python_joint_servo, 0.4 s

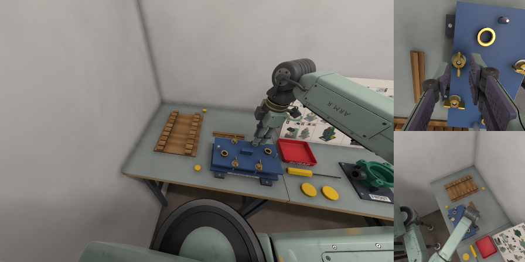R joints 87 110 -77 116 -66 92 116, 598 -171 124, 0 0 -100, -100 -10 0, 27. Torso joints 590. Base. Camera 234 13 519, 67 11 -74, 16 -99 0
arm.servo_j([1.525, 1.923, -1.338, 2.029, -1.151, 1.612, 2.027])
arm.gripper.move(0.027)
torso.move(0.590)
base.move(0.000, 0.000, 0.000)

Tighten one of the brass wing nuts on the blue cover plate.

arm.servo_j([1.518, 1.836, -1.251, 2.079, -1.180, 1.708, 1.430])
